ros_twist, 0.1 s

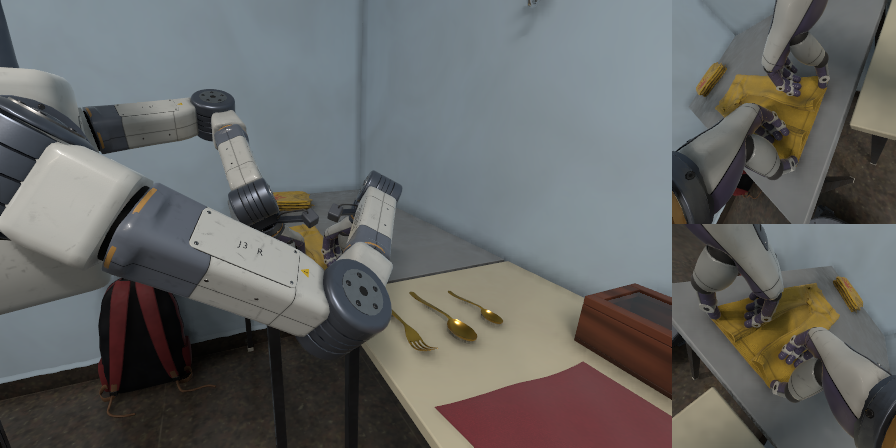R 566 -55 799, 0 0 -100, -3 100 0, 35, tips 15 22 125, 21 72 125, 4 72 125, -13 72 122, -28 75 109. L 455 -25 798, 0 0 -100, -85 -53 0, 35, tips 15 -22 124, 21 -72 125, 4 -72 125, -13 -73 122, -28 -74 109. Camera 98 -622 1142, 60 74 -31, 78 -63 0

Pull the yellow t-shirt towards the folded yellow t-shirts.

right_twist: {linear: {x: 0.000, y: 0.000, z: 0.000}, angular: {x: 0.00, y: 0.00, z: 0.00}}
right_gripper: {position: 0.034}
right_thumb: {thumb_x: 0.000, thumb_y: 0.019, thumb_z: 0.002}
right_index: {index_x: 0.000, index_y: -0.026, index_z: 0.000}
right_middle: {middle_x: 0.000, middle_y: -0.026, middle_z: -0.001}
right_ring: {ring_x: 0.000, ring_y: -0.025, ring_z: 0.000}
right_little: {little_x: 0.000, little_y: -0.031, little_z: 0.000}
left_twist: {linear: {x: 0.000, y: 0.000, z: 0.000}, angular: {x: 0.00, y: 0.00, z: 0.00}}
left_gripper: {position: 0.034}
left_thumb: {thumb_x: -0.001, thumb_y: -0.017, thumb_z: 0.011}
left_index: {index_x: 0.000, index_y: 0.021, index_z: 0.010}
left_middle: {middle_x: -0.001, middle_y: 0.026, middle_z: -0.006}
left_ring: {ring_x: 0.000, ring_y: 0.036, ring_z: 0.001}
left_little: {little_x: 0.000, little_y: 0.033, little_z: 0.001}
